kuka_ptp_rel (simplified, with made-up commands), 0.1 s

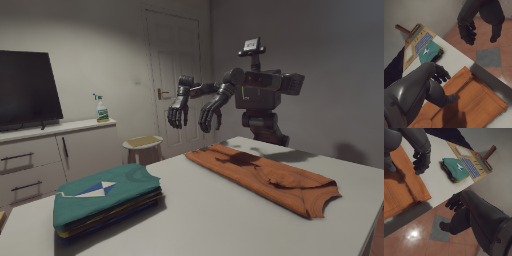R joints 96 14 -73 52 -115 66 -159, 733 -80 127, 0 0 -100, 96 28 0, 42, tips 15 18 125, 21 75 125, 4 76 125, -13 76 122, -28 78 109. L joints 98 15 -77 50 74 -62 10, 733 86 128, 0 0 -100, -91 42 0, 42, tips 15 -18 124, 21 -75 125, 4 -75 125, -13 -76 121, -28 -77 109. Torso joints 178. Base. Camera 1298 490 293, -72 -65 -22, -66 75 -7

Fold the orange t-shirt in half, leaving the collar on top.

R: PTP_REL {A1 -0.01, A2 -0.05, A3 0.01, A4 -0.13, A5 0.03, A6 -0.04, A7 -0.08}
R: GRIP(42.6)
L: PTP_REL {A1 -0.01, A2 -0.08, A3 0.00, A4 -0.15, A5 0.02, A6 0.02, A7 -0.09}
SET_base({forward 3.7, left -15.4, turn_left 1.59})
